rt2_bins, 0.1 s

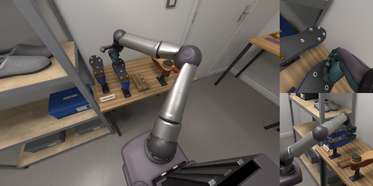R 658 32 167, -2 -2 -100, 96 27 -2, 12, tips 18 28 107, 17 66 108, 6 44 73, -10 41 63, -21 39 57. Base. Camera 10 123 626, 56 -25 -79, -40 -91 0

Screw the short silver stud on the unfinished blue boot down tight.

0 129 128 128 130 127 168 229 128 130 128 129 125 128 128 128 129 128 128 129 128 128 130 128 128 128
